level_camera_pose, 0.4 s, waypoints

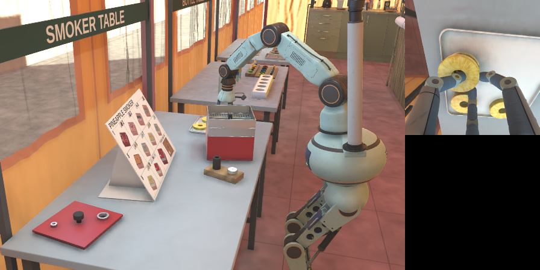R 141 742 2149, -1 100 1, -63 0 -78, 26, tips 0 -21 147, 18 11 146, -19 11 146. Base. Camera 785, 1 37 93, 100 -2 0
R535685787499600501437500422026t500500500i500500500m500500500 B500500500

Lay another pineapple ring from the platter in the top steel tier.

R537657760493600494435491425012t500506498i492495497m508495497
